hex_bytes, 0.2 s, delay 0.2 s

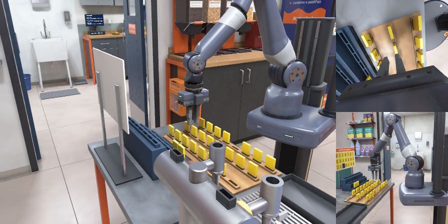R 90 389 932, 0 100 -1, 88 1 48, 20. Base. Camera 1281, 0 35 94, 100 1 0

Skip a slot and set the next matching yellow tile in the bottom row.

811805816800800800D1E800800800
